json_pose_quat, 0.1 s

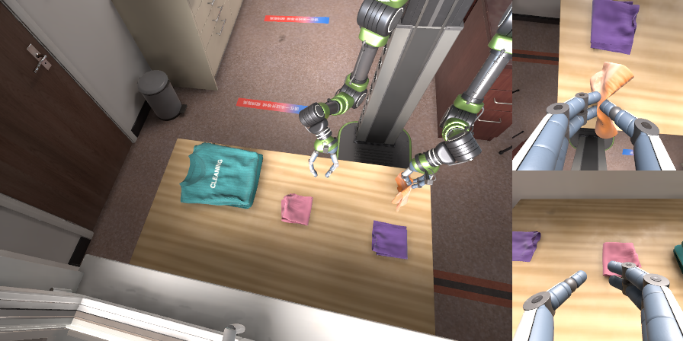R 545 -339 943, 74 -1 -67, 4 -100 7, 30, tips 0 -24 145, 12 23 146, -12 23 146. L 539 0 953, 17 0 -99, -1 -100 0, 0, tips 0 11 145, 12 -4 147, -12 -4 147. Base. Camera 1074 -371 2022, -41 -19 -89, -20 97 -11
{"right": {"position": [0.545, -0.339, 0.943], "rotation": [0.023, 0.914, 0.034, 0.404], "gripper": 0.030, "thumb": [0.000, -0.024, 0.145], "index": [0.012, 0.023, 0.146], "middle": [-0.012, 0.023, 0.146]}, "left": {"position": [0.539, 0.000, 0.953], "rotation": [0.000, -0.996, 0.005, -0.084], "gripper": 0.000, "thumb": [0.000, 0.011, 0.145], "index": [0.012, -0.004, 0.147], "middle": [-0.012, -0.004, 0.147]}, "base": [0.000, 0.000, 0.000]}

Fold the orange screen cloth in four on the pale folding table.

{"right": {"position": [0.544, -0.340, 0.943], "rotation": [0.021, 0.914, 0.034, 0.404]}, "left": {"position": [0.538, -0.002, 0.954], "rotation": [0.002, -0.996, 0.005, -0.085], "thumb": [0.000, -0.006, 0.137], "index": [0.012, 0.010, 0.139], "middle": [-0.012, 0.010, 0.140]}, "base": [-0.007, -0.017, 0.000]}
